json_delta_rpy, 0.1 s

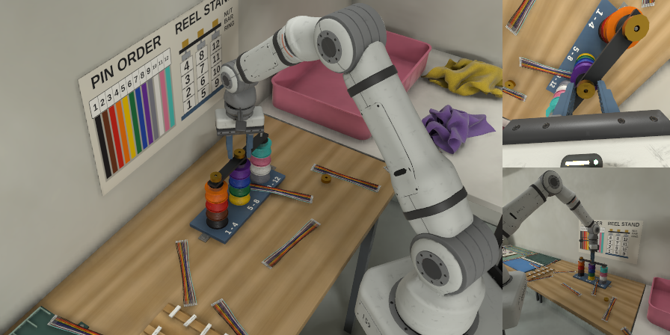R 243 -560 949, 0 0 -100, 97 -23 0, 34. Base. Camera 627 495 1896, -27 -70 -66, -93 36 1

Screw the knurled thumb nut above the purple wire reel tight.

{"arm": {"grip": 0.18}}
